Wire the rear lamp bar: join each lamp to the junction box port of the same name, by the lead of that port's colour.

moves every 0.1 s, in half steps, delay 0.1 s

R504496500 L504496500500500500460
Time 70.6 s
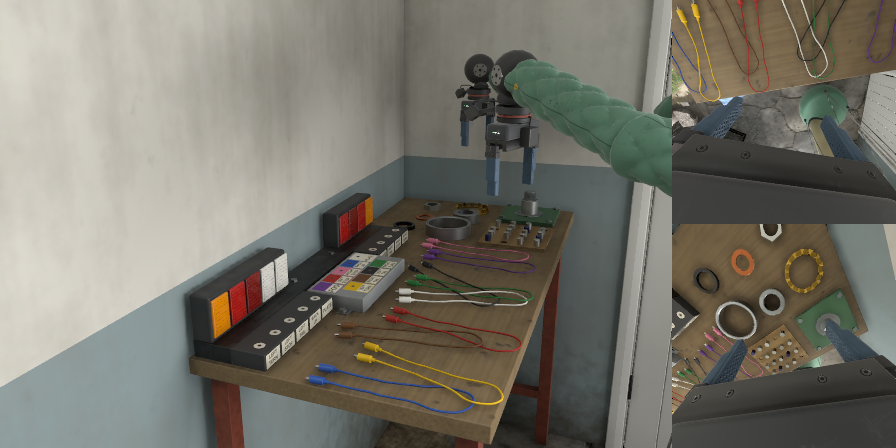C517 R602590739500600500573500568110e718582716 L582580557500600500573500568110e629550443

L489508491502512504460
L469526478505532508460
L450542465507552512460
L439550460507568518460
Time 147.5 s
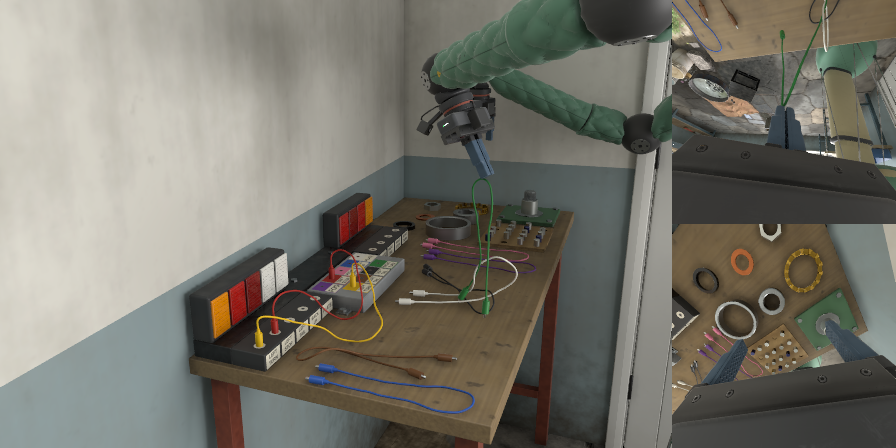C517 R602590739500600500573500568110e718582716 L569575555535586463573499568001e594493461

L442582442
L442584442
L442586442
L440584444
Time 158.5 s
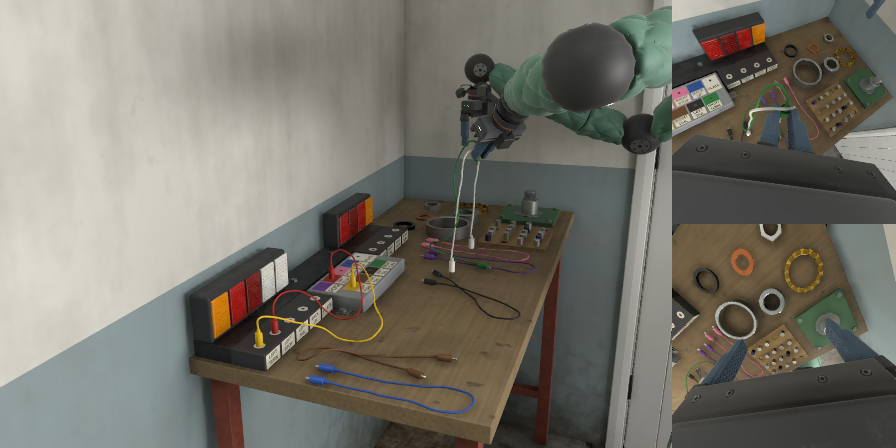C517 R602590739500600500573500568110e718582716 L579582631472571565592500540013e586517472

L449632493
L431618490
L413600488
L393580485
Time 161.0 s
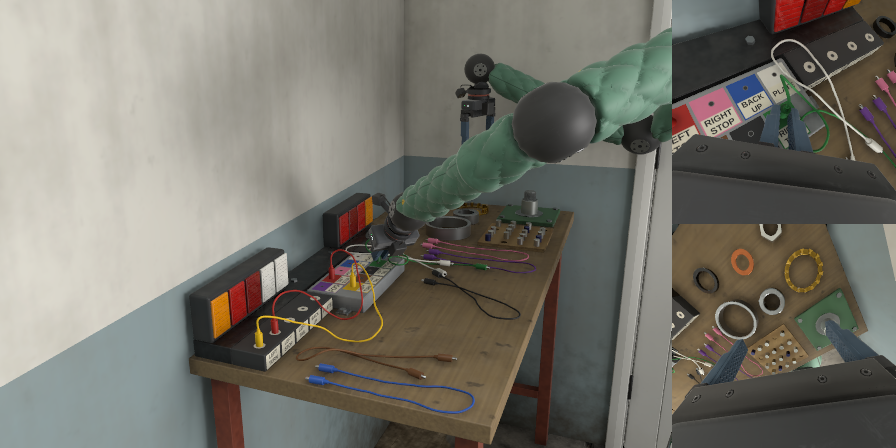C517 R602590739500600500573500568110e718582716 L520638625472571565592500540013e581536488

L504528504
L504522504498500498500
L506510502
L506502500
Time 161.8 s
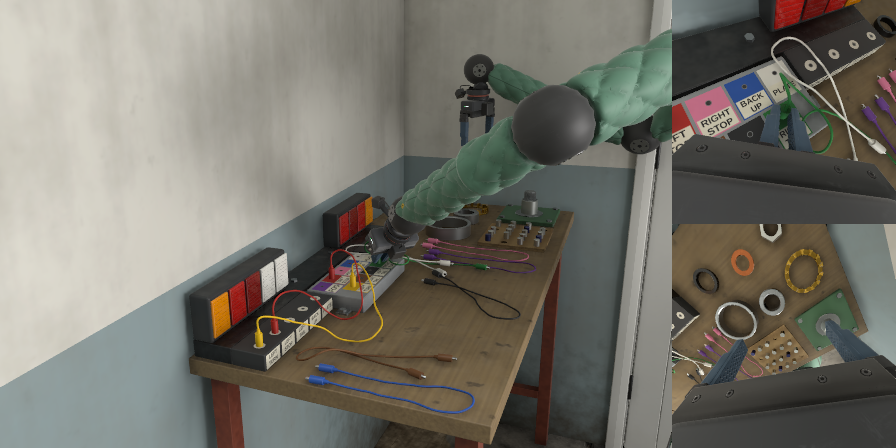C517 R602590739500600500573500568110e718582716 L520639625472570565592500540013e581537488

L506500500498500500515
hold
hold
L506496502
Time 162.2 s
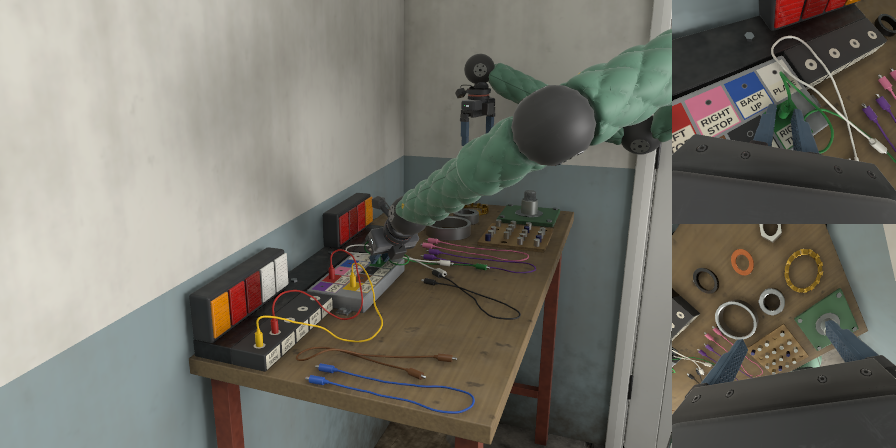C517 R602590739500600500573500568110e718582716 L520640625472571565592500540028e581537488

L508490497
L515468479
L523442460
L525412452498504504500
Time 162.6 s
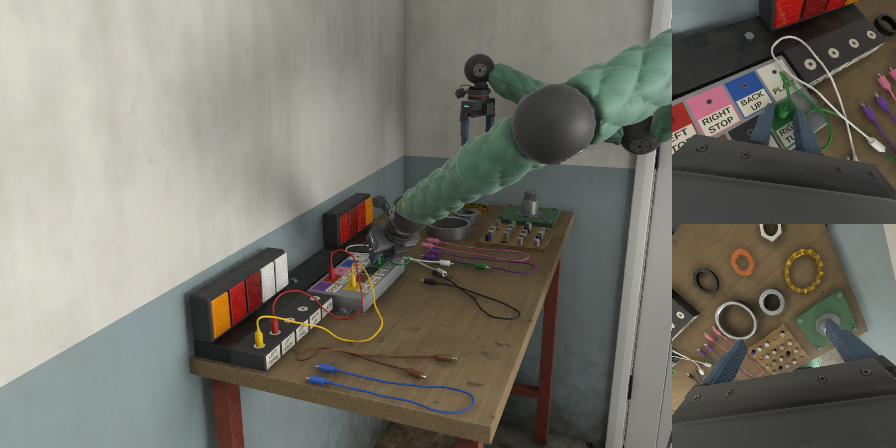C517 R602590739500600500573500568110e718582716 L521636622472571565592500540028e583532484

L527394454493512514500
L536402464480530537500
L548426471468550558500
L561462478460562569500
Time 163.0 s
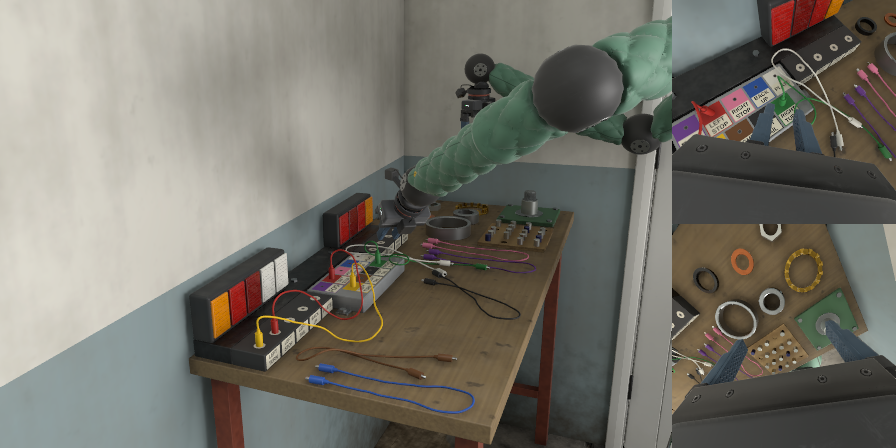C517 R602590739500600500573500568110e718582716 L526619614469571563594514530028e586521475

L565488478458562569500
L569504480454562569500
L565508480452564567500
L565512482450564565500
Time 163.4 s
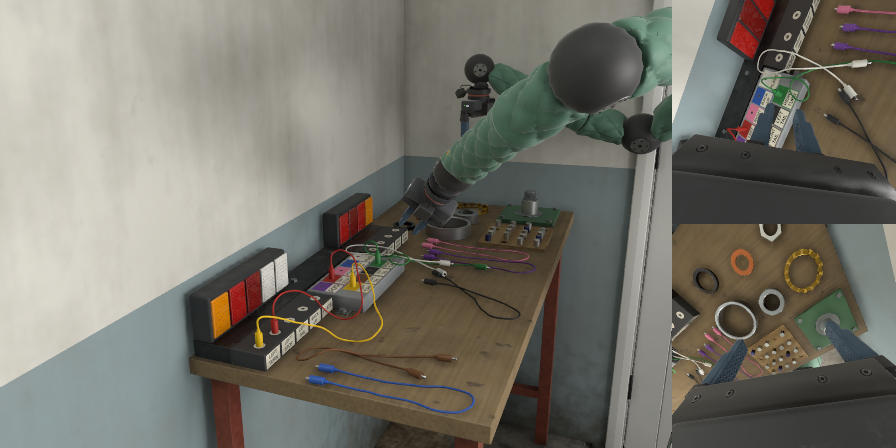C517 R602590739500600500573500568110e718582716 L539615610460572556577560477028e588515470

L563514482446564564500
L563518484444564562500
L559524484442564560500
L551538487441564556500e486528527
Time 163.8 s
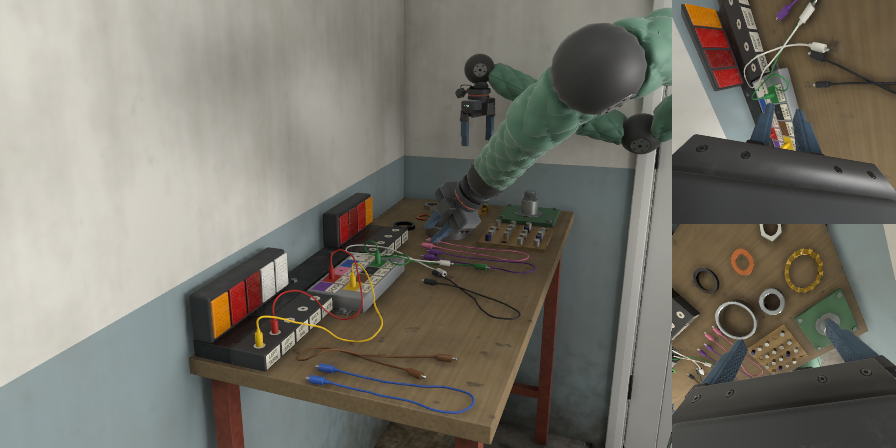C517 R602590739500600500573500568110e718582716 L551618606451572549523565428028e589516469

L544550491439562554500
L520560499441558550500
L504568502445552544500
L492562505458538533500
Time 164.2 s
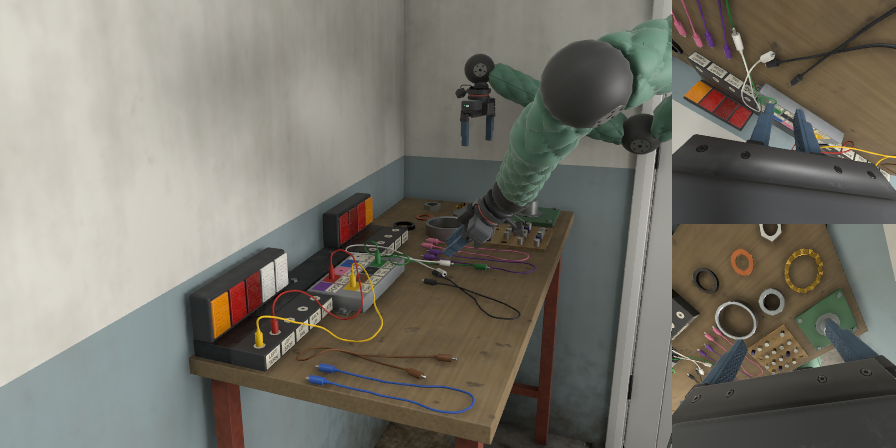C517 R602590739500600500573500568110e718582716 L559629604444571542467527409028e586522474

L490548507473524520500
L494530504489512509500
L498512502
L504500500
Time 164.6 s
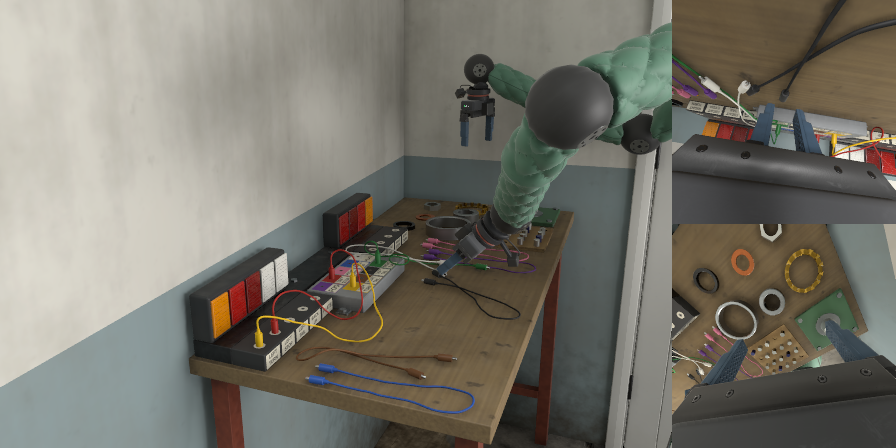C517 R602590739500600500573500568110e718582716 L557640605440570538447500415028e584530480

hold
hold
hold
L492506507
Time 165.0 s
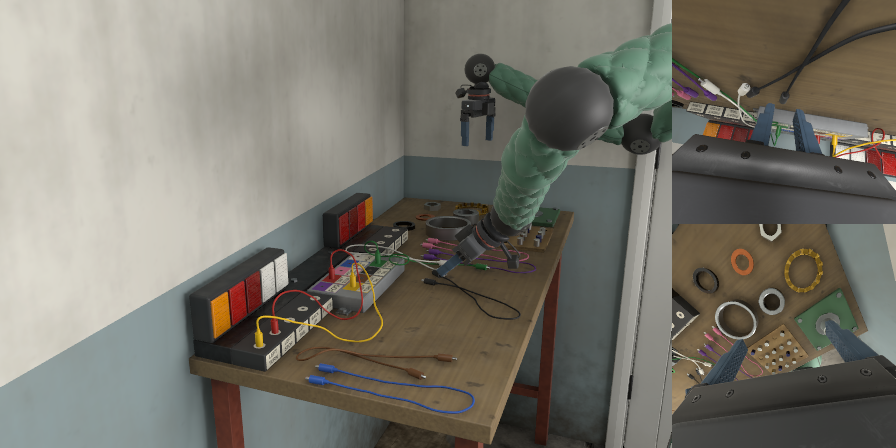C517 R602590739500600500573500568110e718582716 L557640605440570538447500415028e584530480

L485512511
L481516515500502502500
L481516515
L481522513
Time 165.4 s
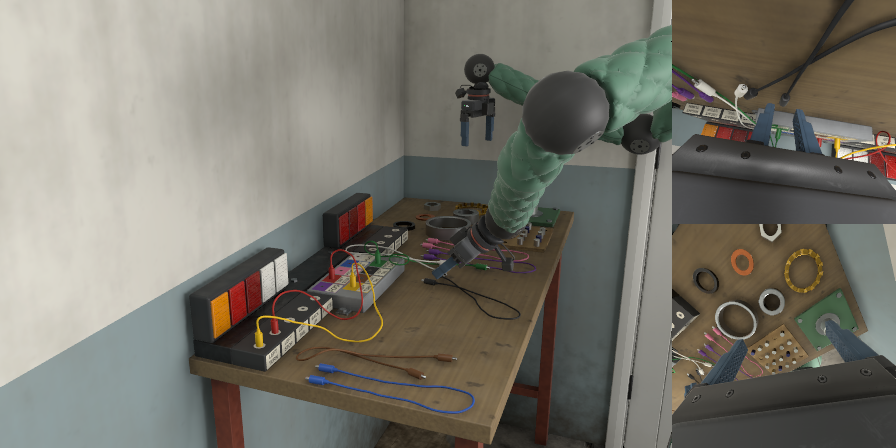C517 R602590739500600500573500568110e718582716 L554643607440570538446500416028e583532482

L485524511
L490518507
L498510504
hold
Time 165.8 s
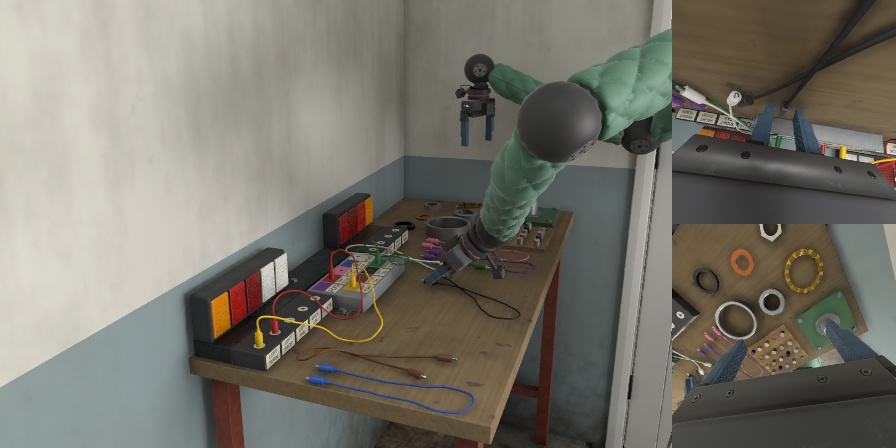C517 R602590739500600500573500568110e718582716 L550648610440570539446500416028e582536486

hold
L502498500500502500472
L502498500
hold
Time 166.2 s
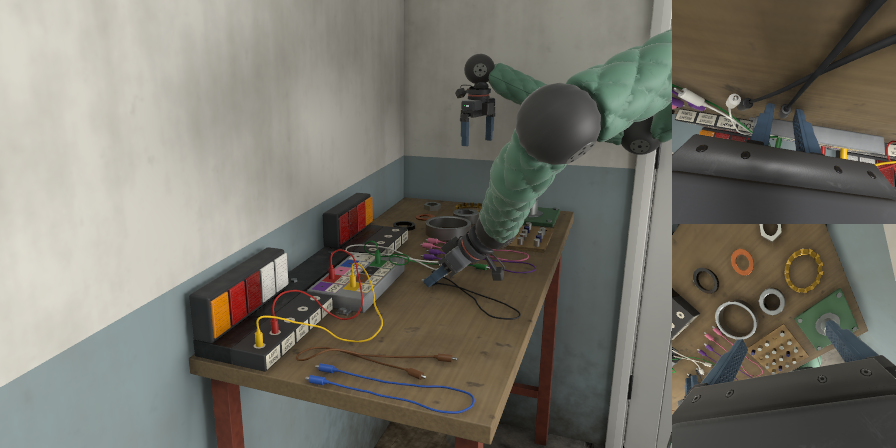C517 R602590739500600500573500568110e718582716 L550649610440570539445500416028e582536486

hold
hold
hold
L504464500500498500500
L502430496502496498500
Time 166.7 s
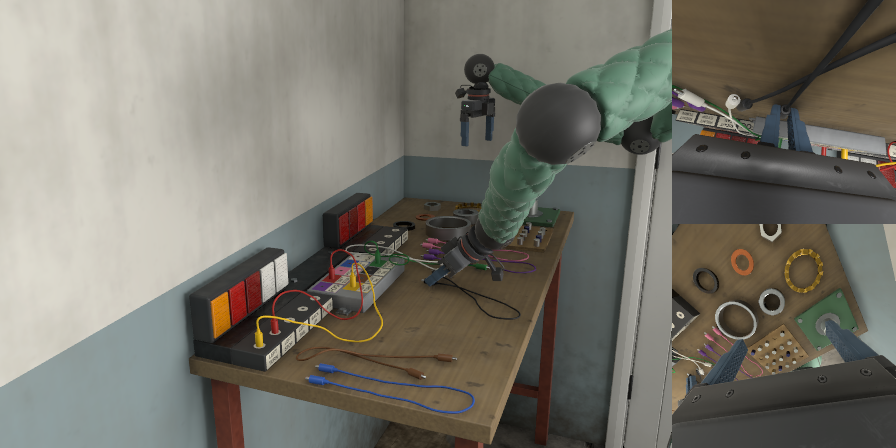C517 R602590739500600500573500568110e718582716 L550649610440570539445500416012e582536486

L497400486510488493500
L492388470519478489500
L482390445525468484500
L473398424529464482500
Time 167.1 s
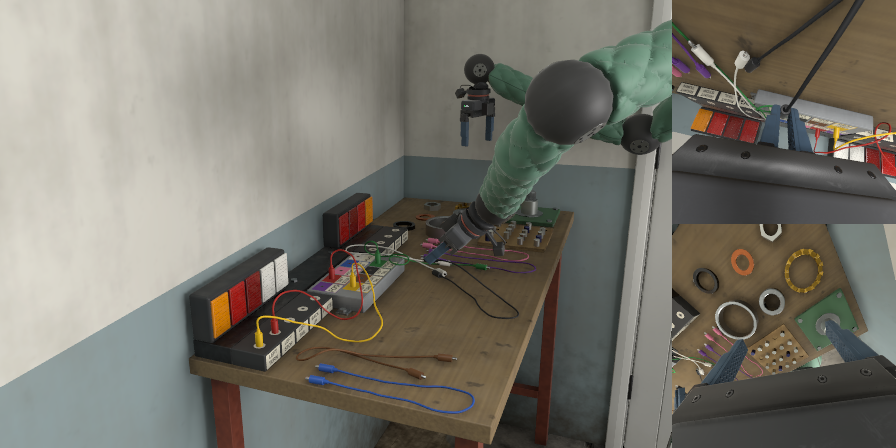C517 R602590739500600500573500568110e718582716 L549631607440570539453508412012e584526478

L464408406533460480500
L461420396535456478500
L463428394535454478500
L463430396537454478500
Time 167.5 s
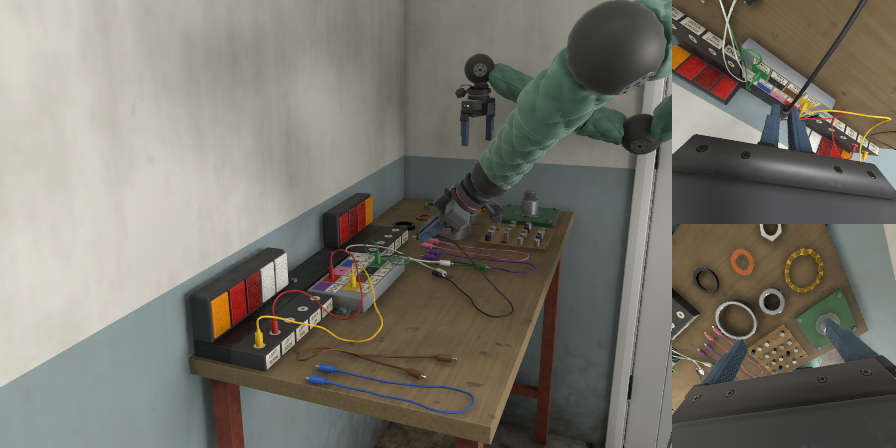C517 R602590739500600500573500568110e718582716 L542613589439570537482534408012e593506462

L457430395540452475500e555430446
L453432395540450475500e557438448
L449438397541450477500e553454456
L443446395542448475500e548464465
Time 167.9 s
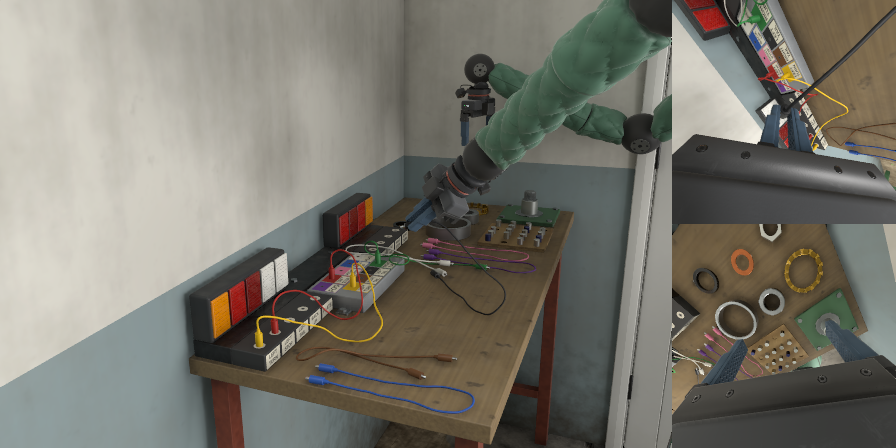C517 R602590739500600500573500568110e718582716 L533599567439570536520558421012e606489449

L437452400542448475500e540472471
L431454400542446475500e533478478
L429458400543446477500
L430460402543448477500
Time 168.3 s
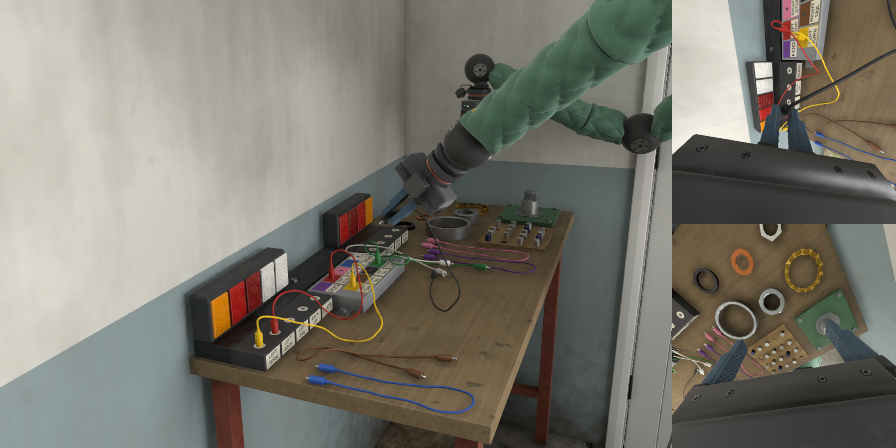C517 R602590739500600500573500568110e718582716 L520589546438571534556570457012e618481441

L430460404543448477500
L426464411541448477500e494490506
L414490439541450479500e469518518
L404520472543450479500e442552532
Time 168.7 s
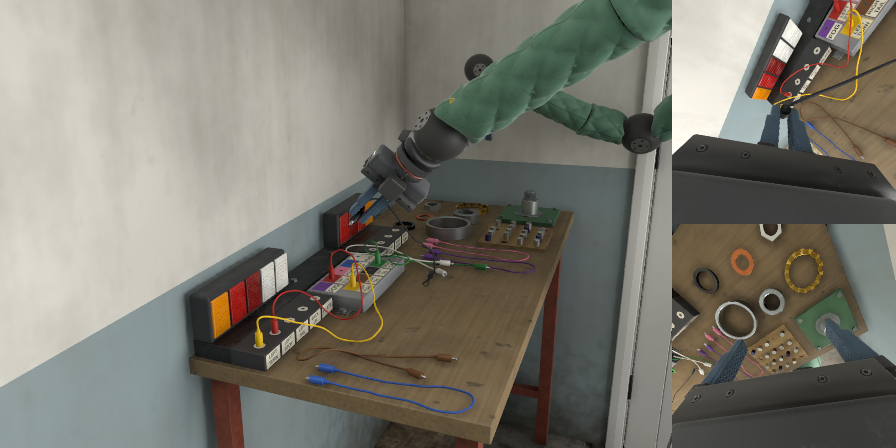C517 R602590739500600500573500568110e718582716 L504582526437571533576565505012e623476438

L409552520543448479500
L423572555541450479500
L435580576539452481500
L437582582537454482500
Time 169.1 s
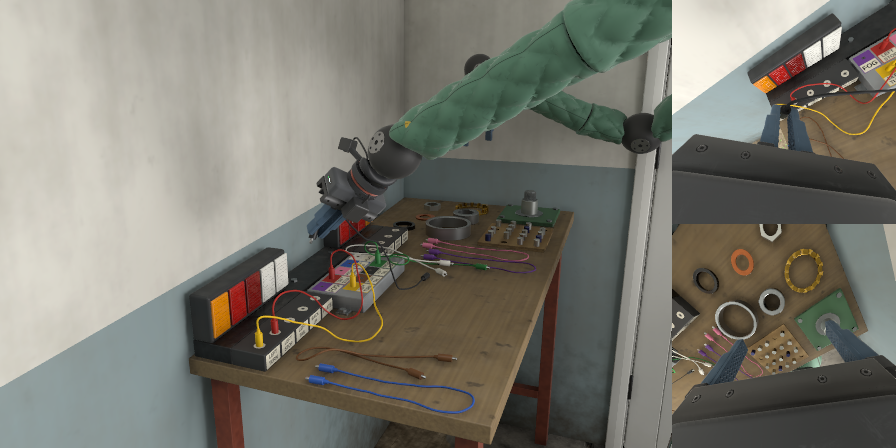C517 R602590739500600500573500568110e718582716 L485591526437571532574545549012e611488445

L441582582535456484500
L445584578533458484500
L456592565531464486500
L469600550527468488500
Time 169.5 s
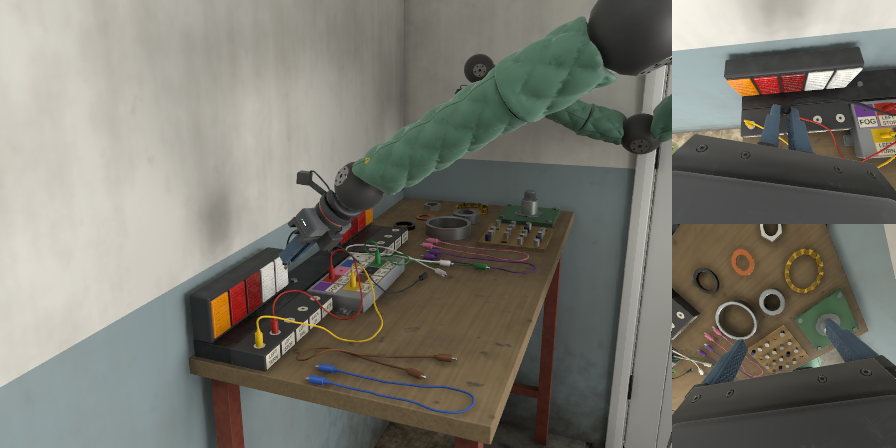C517 R602590739500600500573500568110e718582716 L471609543436571530557518580012e595504460

L490598527519476491500
L510586507514484495500
L529556490506492498500
L539532487
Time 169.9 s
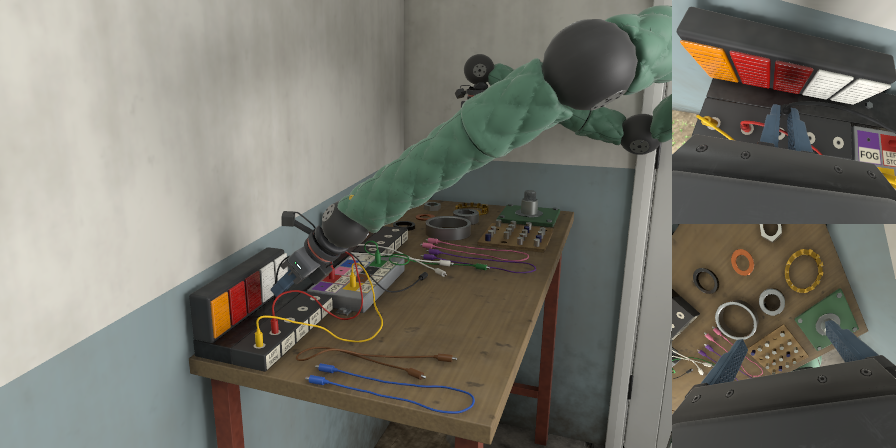C517 R602590739500600500573500568110e718582716 L466629549435571529542501591012e587515471

L531508488
L520502495
L512500499500500500500
hold
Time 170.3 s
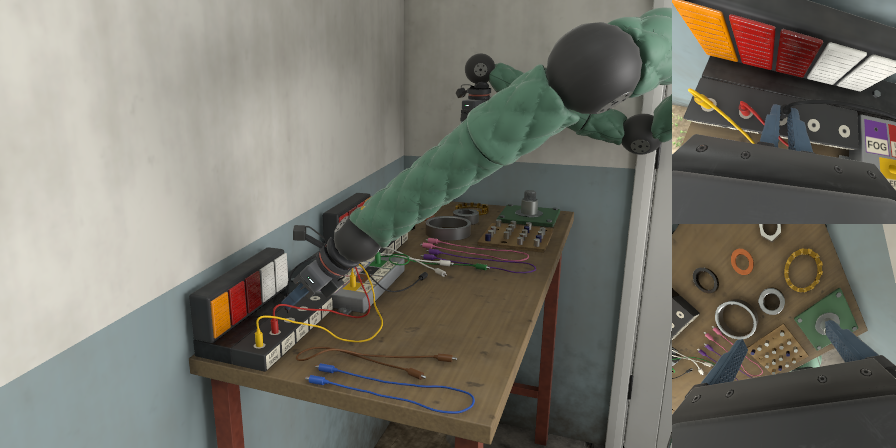C517 R602590739500600500573500568110e718582716 L471633547436571529541500591012e588515470

hold
hold
hold
hold
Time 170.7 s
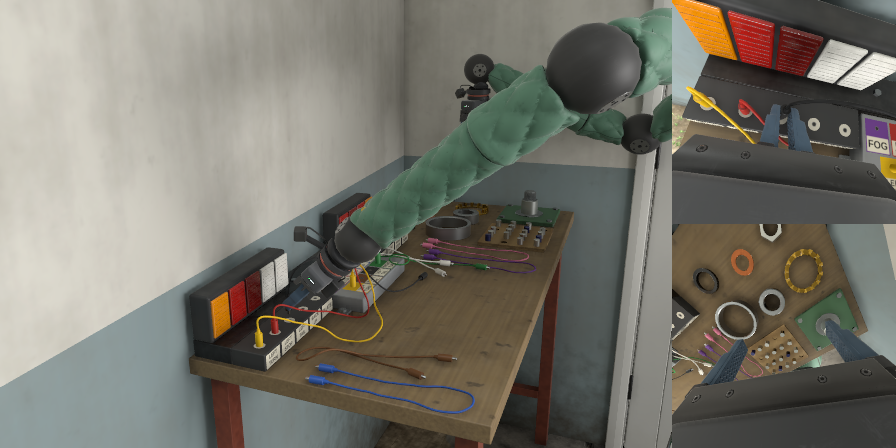C517 R602590739500600500573500568110e718582716 L471633547436571529541500591012e588515470

L508496499
L508496499
hold
L506496500
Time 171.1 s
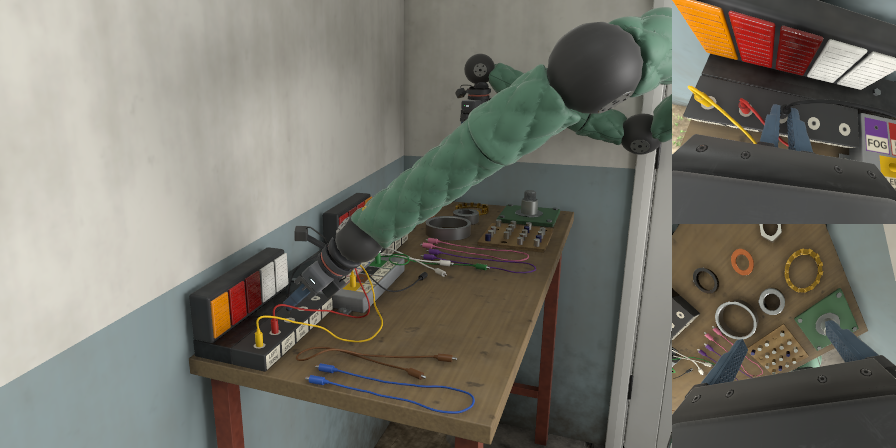C517 R602590739500600500573500568110e718582716 L472633547436571529541500591012e588515470

hold
hold
L504504502
L502508502502500500500
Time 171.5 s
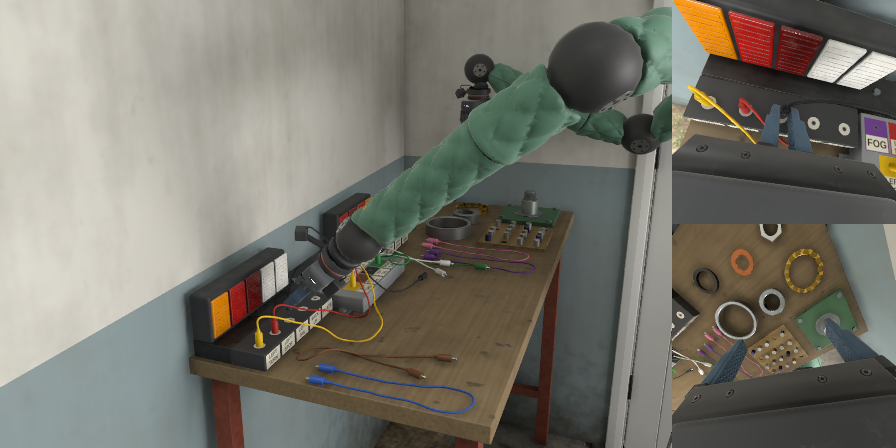C517 R602590739500600500573500568110e718582716 L472633547436571529541500591012e588515470

L502510502
L502506500
L504508500
L506510498
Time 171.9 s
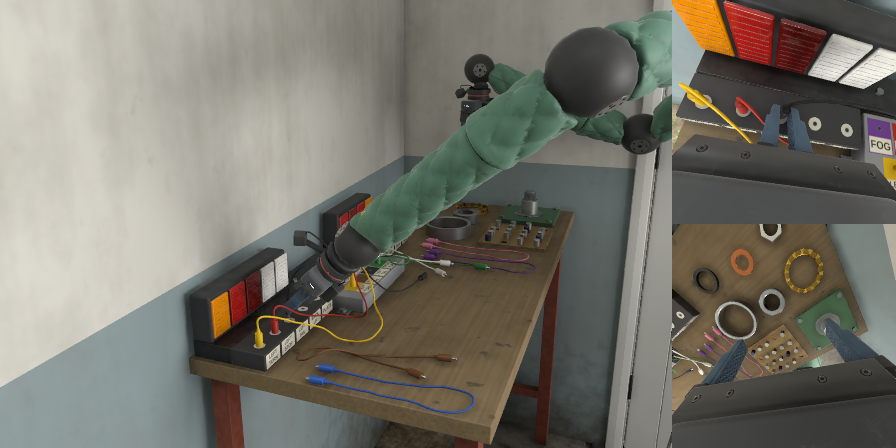C517 R602590739500600500573500568110e718582716 L471636548436571530541499591012e587517471

L506516498
L504518500
L504522502
L502526502
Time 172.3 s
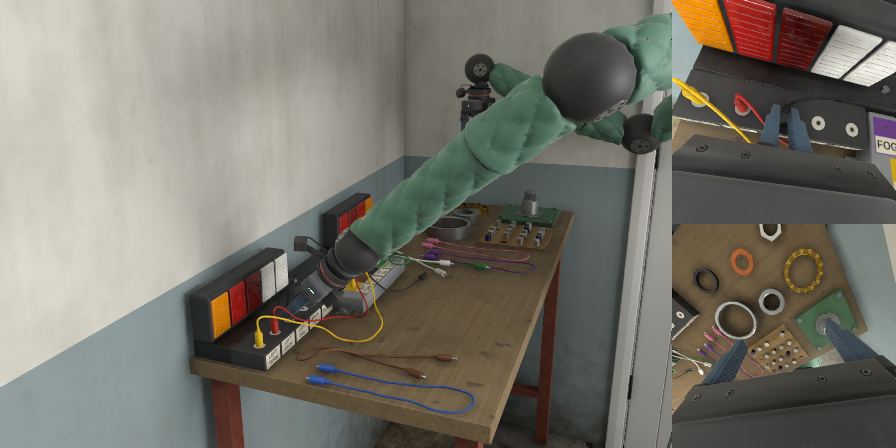C517 R602590739500600500573500568110e718582716 L471638547435570530542499591012e587518472

L502526502
L504518500
L504510500
L506502500
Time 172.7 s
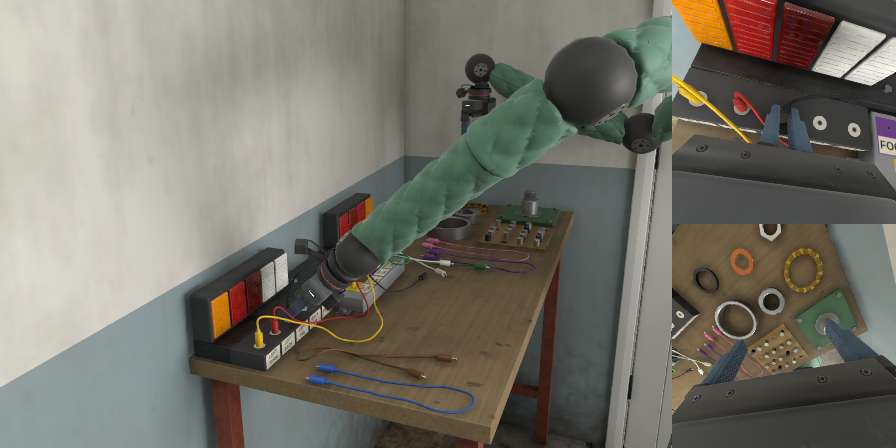C517 R602590739500600500573500568110e718581715 L471639547435570530542499591012e587520473

L506500500
hold
hold
hold
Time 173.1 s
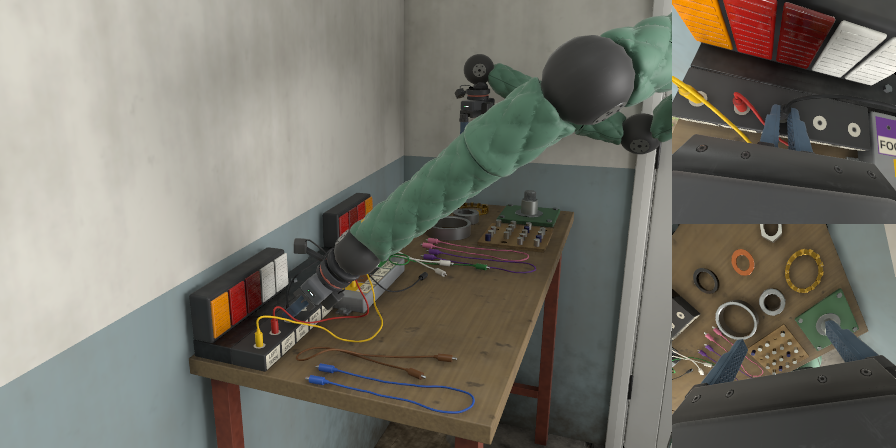C517 R602590739500600500573500568110e718582716 L471639547436570530542499591012e587519472

L506500500500500500516
hold
hold
hold
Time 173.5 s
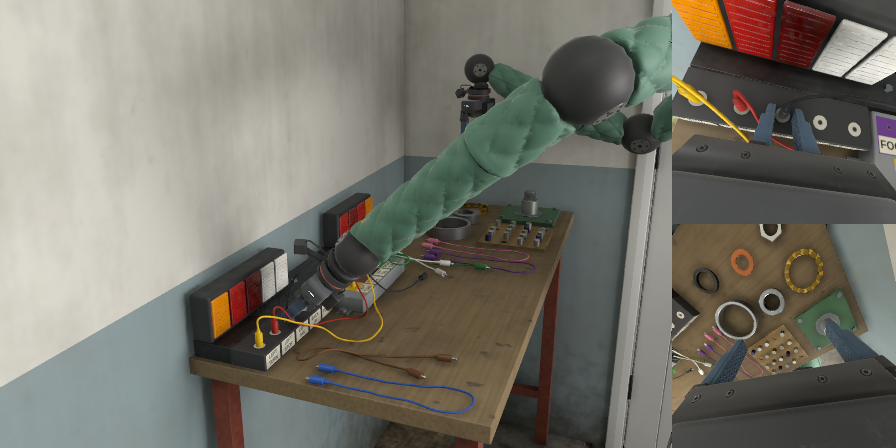C517 R602590739500600500573500568110e718582716 L471640547436570530542499591028e587519472

L510492497
L527470490
L545444481
L551412477502498500500
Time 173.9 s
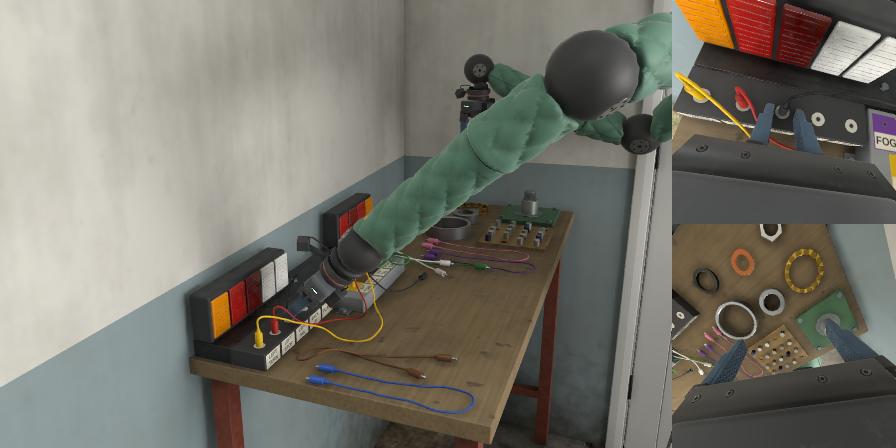C517 R602590739500600500573500568110e718582716 L475634546436570530541499591028e589514468

L551396483506496496500
L557406510515492483500
L563428538526488470500
L572454565533482460500
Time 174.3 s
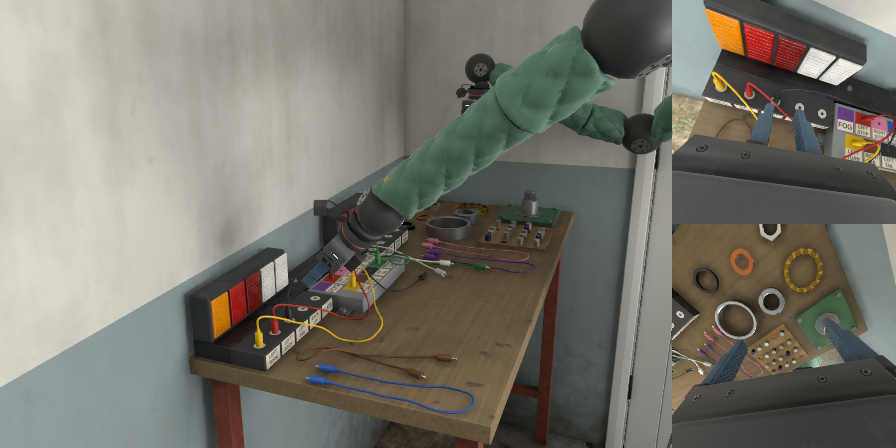C517 R602590739500600500573500568110e718582716 L485618546440573532537490592028e595503460

L582482583539476451500
L590504596540472443500
L593510598538470439500
L590510594534468436500
